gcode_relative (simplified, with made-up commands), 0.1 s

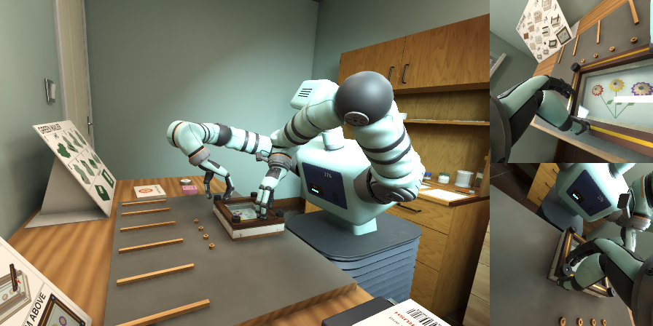R 519 -56 897, 0 1 -100, -93 36 0, 33, tips 12 16 105, 20 62 105, 5 62 106. L 431 82 893, 1 1 -100, -75 -67 -1, 60, tips 12 -3 104, 21 -75 105, 5 -76 105. Base. Camera 749 594 1131, -43 -88 -19, -90 43 5

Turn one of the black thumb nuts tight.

T1 G91 G1 X0.2 Y0.8 Z0.4 A-0.5 B0.0 C12.7 S33.2
T2 G91 G1 X0.0 Y0.0 Z0.0 A0.0 B0.0 C0.0 S45.4
